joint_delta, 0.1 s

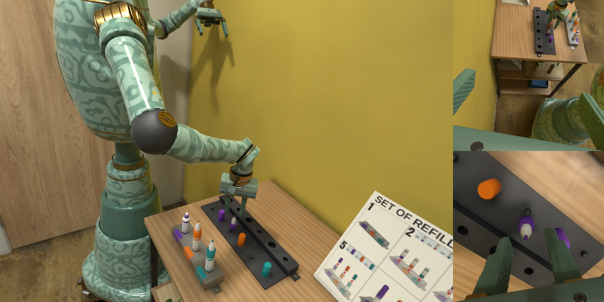R joints 23 58 -50 94 81 -83 -17, 358 -386 92, 0 0 -100, -94 33 0, 36. L joints 54 71 -20 119 -87 98 -61, 362 243 564, 16 -75 -64, -98 -18 -3, 110. Torso joints 495. Base. Camera 121 -985 636, 26 85 -46, 97 -23 12

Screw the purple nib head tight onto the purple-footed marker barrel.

R507485497485494502474500 L499500500500501500500500
